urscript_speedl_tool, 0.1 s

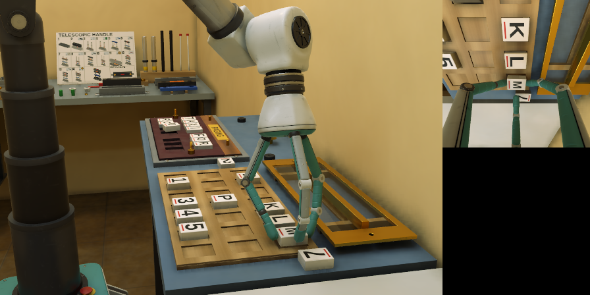R 106 331 655, 6 95 -31, 94 -15 -30, 40, tips 0 -29 199, 24 16 199, -19 11 198. Base. Camera 360, 0 29 96, 100 0 0

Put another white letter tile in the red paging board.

speedl(in_tool([0.041, -0.043, -0.167, 0.00, 0.00, 0.00]), a=5)
rq_move(217)
set_thumb([0.000, 0.000, 0.000])
set_index([0.000, 0.000, 0.000])
set_middle([0.000, 0.000, 0.000])
set_base([0.000, 0.000, 0.00])
